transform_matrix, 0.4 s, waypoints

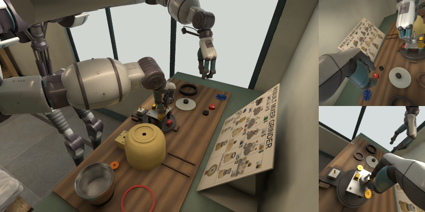R 723 45 125, 2 -2 -100, 12 99 -2, 2, tips 23 41 153, 24 72 155, 9 56 79. L 808 306 195, -1 1 -100, -72 70 1, 27, tips 21 -34 153, 34 -81 155, 9 -82 154. Base. Camera 1026 -508 629, -40 67 -62, 87 50 -2
right matrix: -0.992 0.122 0.016 0.723 0.122 0.992 -0.021 0.045 -0.018 -0.019 -1.000 0.125; gripper: 0.002; thumb: 0.023 0.041 0.153; index: 0.024 0.072 0.155; middle: 0.009 0.056 0.079
left matrix: -0.696 -0.718 -0.008 0.808 -0.718 0.696 0.011 0.306 -0.002 0.014 -1.000 0.195; gripper: 0.027; thumb: 0.021 -0.034 0.153; index: 0.034 -0.081 0.155; middle: 0.009 -0.082 0.154
base: 0.000 0.000 0.000

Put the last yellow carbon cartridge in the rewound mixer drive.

right matrix: -0.992 0.122 0.016 0.723 0.122 0.992 -0.020 0.045 -0.018 -0.018 -1.000 0.124; gripper: 0.004; thumb: 0.023 0.040 0.153; index: 0.024 0.074 0.155
left matrix: -0.694 -0.720 -0.007 0.808 -0.720 0.694 0.008 0.306 0.000 0.010 -1.000 0.197; thumb: 0.021 -0.034 0.154; index: 0.034 -0.082 0.154
